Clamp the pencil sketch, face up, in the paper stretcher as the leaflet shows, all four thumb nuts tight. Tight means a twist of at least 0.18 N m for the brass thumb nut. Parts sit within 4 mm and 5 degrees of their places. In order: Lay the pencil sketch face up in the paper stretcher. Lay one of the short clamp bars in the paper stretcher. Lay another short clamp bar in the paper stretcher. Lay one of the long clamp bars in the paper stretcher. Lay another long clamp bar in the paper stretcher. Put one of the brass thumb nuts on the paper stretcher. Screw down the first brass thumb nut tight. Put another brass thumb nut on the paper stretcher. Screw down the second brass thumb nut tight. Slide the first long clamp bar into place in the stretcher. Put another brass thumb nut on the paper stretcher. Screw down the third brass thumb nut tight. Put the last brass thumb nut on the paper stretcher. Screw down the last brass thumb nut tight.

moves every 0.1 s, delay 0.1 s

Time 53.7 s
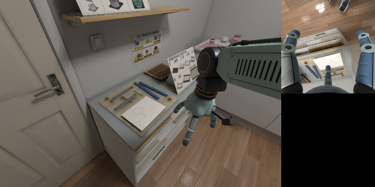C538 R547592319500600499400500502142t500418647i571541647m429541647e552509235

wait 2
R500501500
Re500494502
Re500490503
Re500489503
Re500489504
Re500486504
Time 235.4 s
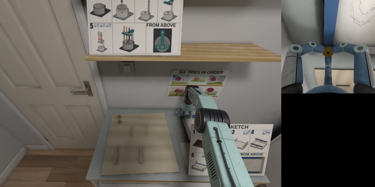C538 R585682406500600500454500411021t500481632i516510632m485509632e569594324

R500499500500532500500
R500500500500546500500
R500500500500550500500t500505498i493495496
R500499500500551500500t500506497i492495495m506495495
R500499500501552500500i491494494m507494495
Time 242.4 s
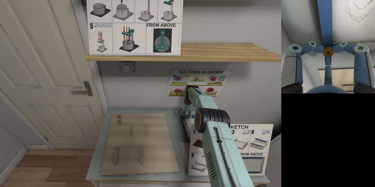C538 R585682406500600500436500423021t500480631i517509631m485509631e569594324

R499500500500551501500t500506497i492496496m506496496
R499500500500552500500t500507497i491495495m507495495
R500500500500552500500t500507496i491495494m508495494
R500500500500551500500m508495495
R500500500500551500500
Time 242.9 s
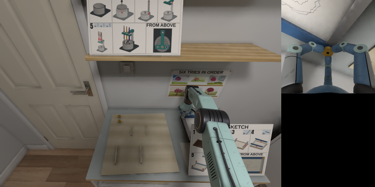C538 R585682406500600500402500519021t500481631i516508631m485509631e569595324

R499500500500551500500
R499500500501552501500
R500500500501552501500
R500499500500552500500
R500499500500551500500i491497495
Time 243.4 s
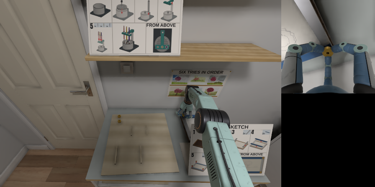C538 R585682406500600500460500591021t500481631i516508631m485509631e569595324

R499500500500551501500
R499499500500551501500
R499499500500552500500
R500500500501551500500
R500499500501551500500m509494494
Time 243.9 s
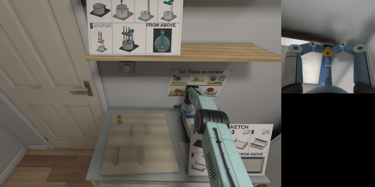C538 R585682406500600500544500590021t500481631i516509631m485509631e569595324

R500499500500551500500
R499499500500551500500
R499499500501552500500
R499499500501547501500t500505498i493497497m507495496
R499499500500530501500t500501499i498499499m502498499
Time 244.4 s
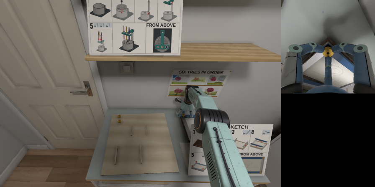C538 R585682406500600500599500515021t500481631i516509632m485509631e569594324

R500499500500511500500t500499500i501500500m499500500
R500500500t500496500i502501500m497501500
Rt500496499i503502499m497501499
Rt500497500
hold
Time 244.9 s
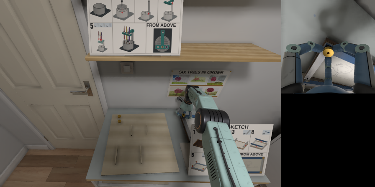C538 R586682406500600500600500497027t500477631i519511632m482511631e569594324

R500500500t500499501m498501501
R500500500500496500500i501501501m498501501
R500500500500478500500i501501501m498501501
R500500500500460500500
R500500500500451499500
R500500501500449499500
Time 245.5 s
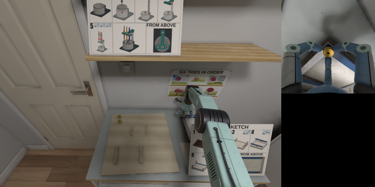C538 R585682406500600500596500529032t500476632i520512632m480512632e569594324

R500500501499448500500
R500500500499449500500
R500500500500449500500
R500500500500448500500
R500501500500449499500
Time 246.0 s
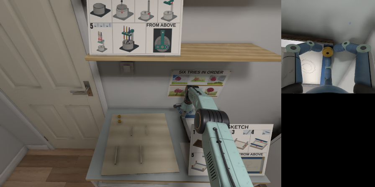C538 R585682406500600500531500595032t500476632i521512632m479512632e569595324

R499500500500449499500
R499500500499448500500
R500500499499449500500
R500500499500449500500
R500499500500449499500
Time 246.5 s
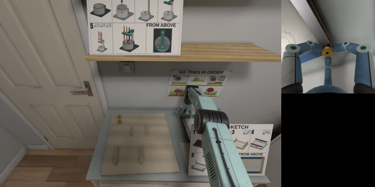C538 R585682406500600500439500579032t500476632i521512632m479512632e569595324

R500500500500449499500
R500501500500449500500
R500500500500448500500
R500500500500448499500
R500500500500449499500
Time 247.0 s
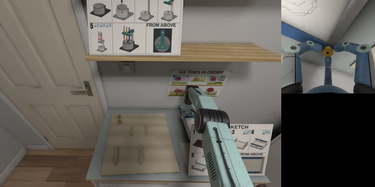C538 R585682406500600500400500495032t500476632i521512632m479512632e569594324

R500500500500449500500
R500500500499449500500
R500500500500452499500
R500500500500471500500
R500499500500490500500
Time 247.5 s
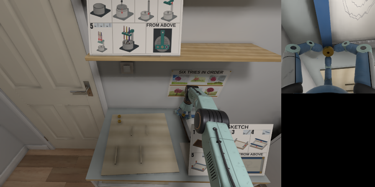C538 R585682406500600500446500416032t500476632i521512632m479512632e569594324

hold
R500500500500500500500t500505500i496497500m504498500
hold
Rm504498500
Rt500499500i499500500m501499500
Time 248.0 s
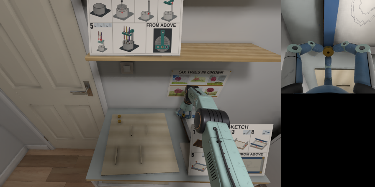C538 R585682406500600500454500411026t500479632i518510632m482511632e569594324

Rt500501499i496498498m503498498
Rt500502498i496498497
R500500500500503500500
R500500500500521500500t500504499i495497497m504498498
R500500500500541500500t500504499i494497497m505497498
R500500500500551500500t500505498i493496496m506496497
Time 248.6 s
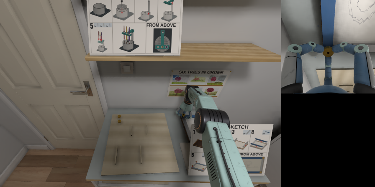C538 R585682406500600500443500418022t500480631i517509632m484509631e569594324

R500500500500552500500t500505497i491496495m506496496
R499500500500552500500t500506497i490496495m507496496
R499500500501551501500t500507496i489495494m508495495
R499500500501551501500i490495494
R500499500500552500500
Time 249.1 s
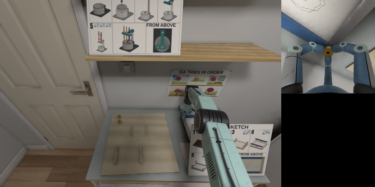C538 R585682406500600500400500500020t500481632i516509632m485508631e569595324

R499499500500552500500
R499500500500552500500
R499500500500552501500
R499499500500552501500
R499499500500552500500
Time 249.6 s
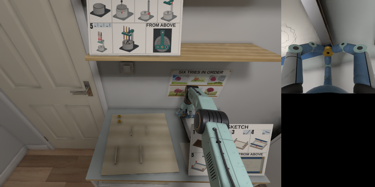C538 R585682406500600500444500583020t500481631i516509632m485508631e569596324

R499500500501552500500
R499500500501552500500
R499499500500552500500
R498499501500552500500
R499500501501548500500t500505497i491498495m506494495
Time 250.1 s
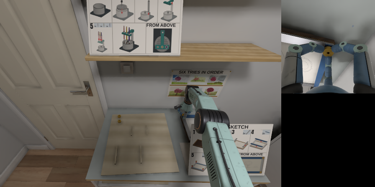C538 R586682406500600500537500593020t500481631i517508632m485510631e569595324

R500500500501530501500t500504498i493502497m503493496
R500499500500511501500i493504498
Ri492504497m504489495
Rt500505497i490504496
R500500499i491501496m505488494
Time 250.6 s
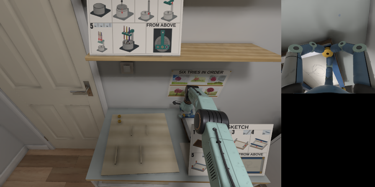C538 R585682406500600500575500567020t500481632i514509631m486512631e569596324

Ri493497496
Rt500511493i488493491m511485489
Rt500517489i481488484m518482482
R500500499500505500500i480488483m518482481
R500501499500512500500m518482481
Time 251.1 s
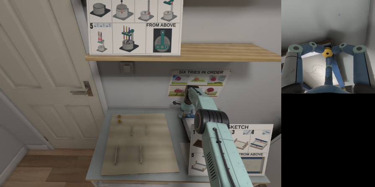C538 R585683406499600500576500565018t500482631i513509631m487511631e569596324

R500501499500517499500i481489484
R499501499500519499500m517481482
R499501499500520500500
R499501499500520500500
R499501499500519500500
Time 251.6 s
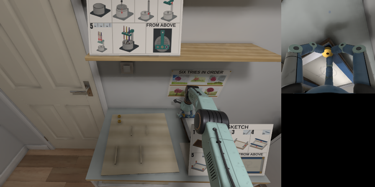C538 R586683406500600500592500539018t500482631i513509630m488512630e569596324

R499501500500519500500t500517489i480490485m515480483
R499501500500516500500
Ri480491485m514479482
R499501500500503499500
hold
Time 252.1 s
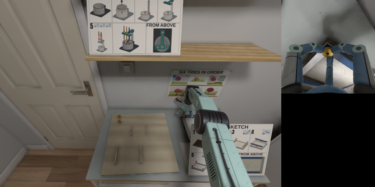C538 R586683406499600500599501517018t500482631i514508631m488512630e570596324

hold
R499501500500506500500t500517488i481492486m513478482
R499502500500511500500
R499502500500512500500
R499502500500511500500
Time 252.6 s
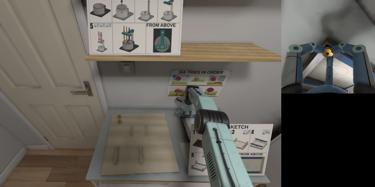C538 R586683406499600500600500508018t500482631i514508631m488512630e570596324

R499502500500508499500m513477482
hold
R498502500
Ri481493487m512476482
Rt500513492i485494491m512481486
Rt500505498i494498498m505494497
Rt500499500i501500500m499500500
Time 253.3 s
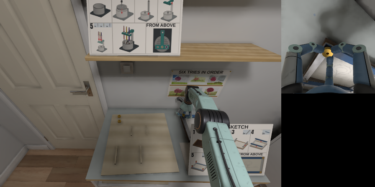C538 R586683406500600500600500500018t500481631i514508631m489512630e569595324

Rt500497500i502501500m497501500
Rt500495500i503502499m495501499
Rt500494501i505504500m493501501
Rt500497501i506504501m492500502
Ri504503502m492498502
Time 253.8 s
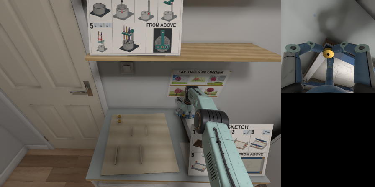C538 R585683406500600500600500499028t500476631i518510631m484515630e569595324

Ri502501501m496498501
Ri500500501
hold
hold
R500497500t500493500i505503500m495502500
R500493500i506503500m495503501
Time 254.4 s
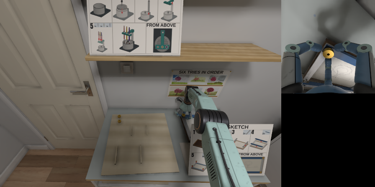C538 R585683406500600500600500499035t500475632i522513633m478513632e569595324

R500488500
R502483499500499500500
R506482494500492501500
R512485488499484501500m499500500
R522490480499472501500
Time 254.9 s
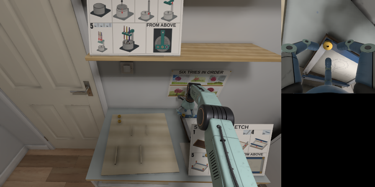C538 R587676404500600500600500507047t500468632i528516633m473516633e570588323

R530495472498461501500
R536498467498453501500
R537499466498451501500
R538499465498450501500
R537499465498450501500
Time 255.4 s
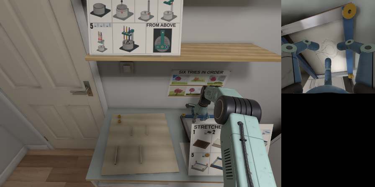C538 R604673388499600497565503576048t500468632i528516633m472516633e578573317

R533501465497455501500
R527502466497464501500
R518504467497476500500
R509506468497487500500
R503507470
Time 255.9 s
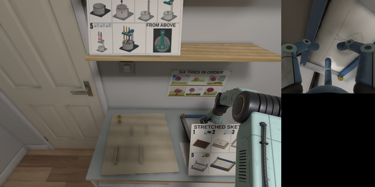C538 R618675369500600493505507600048t500468632i528516633m472516633e586563310

R501507474498499500500
R500506481498500500500
R500503488
R499501494499500500500
hold
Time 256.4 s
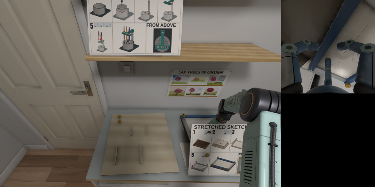C538 R619677358500600490502510600048t500468632i528516633m472516633e587557307

hold
hold
R500505500
R500509500
R500512500
R500513501
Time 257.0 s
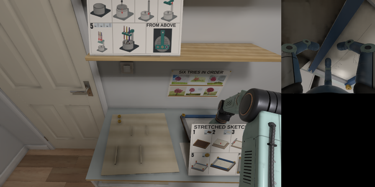C538 R619679358500600490502510599048t500468632i528516633m472516633e588559307

R500512501
R500510501
R500506502
R500502503
R500501503
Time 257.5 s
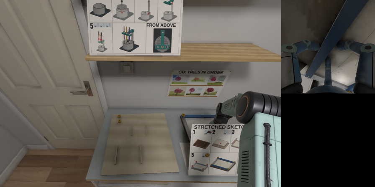C538 R619685359500600490502510599048t500468632i528516633m472516633e588563309

R500501503
R500500503501500500500t500500501
R500500503
hold
Rt500501500
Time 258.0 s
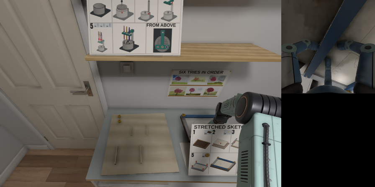C538 R619685360500600491502509600048t500467633i528516633m472516633e588564310

R500500501
hold
hold
hold
R500500500501500500500
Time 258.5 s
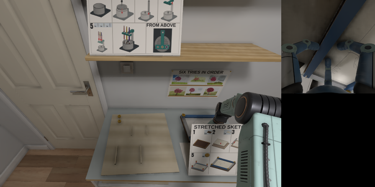C538 R619685360500600491502509600048t500468633i528516633m472516633e588564310

R499501500502500500500
R500501500503500500500
R500500500504500500500
R500500501
R500500501502500500500
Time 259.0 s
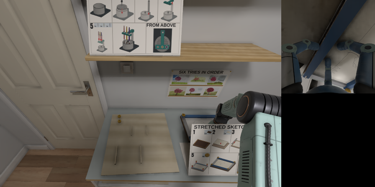C538 R619685361500600496502504600048t500468633i528516633m472516633e588562309

hold
hold
R500500503
R500500507
R500500511501500500500t500501499
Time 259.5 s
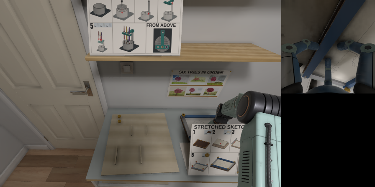C538 R619685362500600497502503600049t500467633i528516633m472516633e589562309

R500500515
R500500518
R500501520501500499500t500510497
R500501520t500512496
R500500518501500500500t500512496
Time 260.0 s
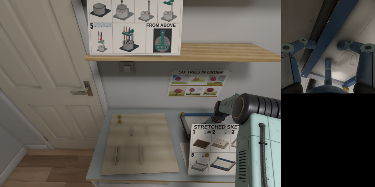C538 R619685369500600498502502600051t500463634i528516633m472516633e588567311

R500500518502500500500t500511496
R500500518t500510497
R500500517t500510498
R500499515
R500499509501500500500t500508499
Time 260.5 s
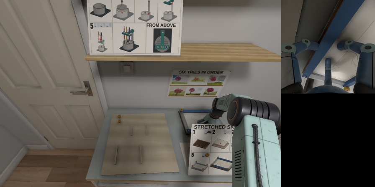C538 R619685376500600499502501600048t500468633i528516633m472516633e588571313

R500500503
R500500499t500506499
R500500497t500505500
hold
Rt500502500
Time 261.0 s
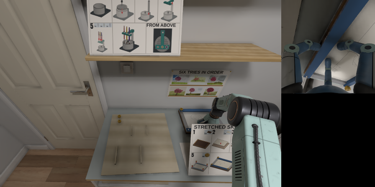C538 R619685376500600500502500600045t500472634i528516633m472516633e588571313

Rt500501500
Rt500499500
Rt500498502i503502504m497502504
Rt500493508i505503507m495503507
R500500499t500489509
R500501497t500490505
R500502497t500493501
R500498498t500500497m498500501
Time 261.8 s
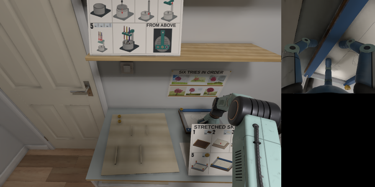C538 R619685376500600501502499600059t500461643i531519639m468520639e588570313

R500492499i502500501
R500483500t500503497
R500478499t500501499
R500481499
R500487500
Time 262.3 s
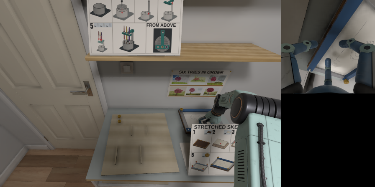C538 R619677376500600500502500600060t500463639i533519640m467519640e587566311

R500493501
hold
hold
R498499500500499500500
R494498500500497500500t500502498i495497493m505497493
R483498502500492500500t500510493i491495493m509495493
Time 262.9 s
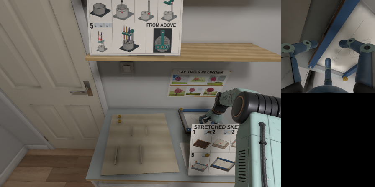C538 R619675376500600500501500600060t500463640i533519640m467519640e586564310

R472498504500487500500t500510496i492495498m508496498
R459498506500482500500t500499500i497498498m503499498
R449498507500477500500t500502498i498499498m501499498
R444499507499474500500t500497497m500500497
R442500508500473500500t500501497m501499499
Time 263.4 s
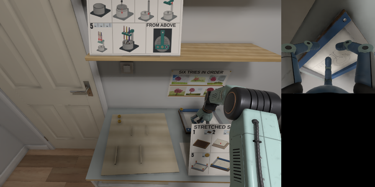C538 R601674378500600500474500597043t500468636i525514633m475515634e577559312

R442501507500473500500t500501499
R442500507500473500500t500503500
R442499507500473500500t500503500
R442500508500474500500
R443500508500474501500
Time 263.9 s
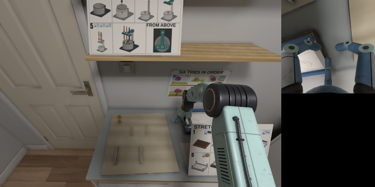C538 R567673383501600500426500567040t500472633i524514632m476514633e558557315

R442500508499473501500
R442500507500473500500
R442500507500473500500
R442500507500473500500
R442500507500473501500
